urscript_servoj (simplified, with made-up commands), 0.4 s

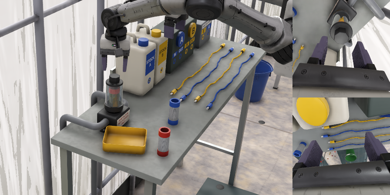R joints 91 7 -83 85 -90 98 -102, 514 59 228, 0 0 -100, 0 -100 0, 94. L joints -43 135 17 85 129 -63 126, 546 466 228, 0 0 -100, 90 44 0, 56. Torso joints 341. Camera -204 1739 948, 38 -78 -49, -88 -47 5
right: servoj([1.5834, 0.1234, -1.4404, 1.4801, -1.5704, 1.7034, -1.7837])
right: rq_move(0)
left: servoj([-0.7437, 2.3580, 0.3009, 1.4877, 2.2483, -1.1047, 2.1967])
left: rq_move(104)
set_torso([0.341])

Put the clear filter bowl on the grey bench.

left: servoj([-0.8060, 2.3521, 0.3006, 1.4965, 2.2279, -1.0387, 2.2080])
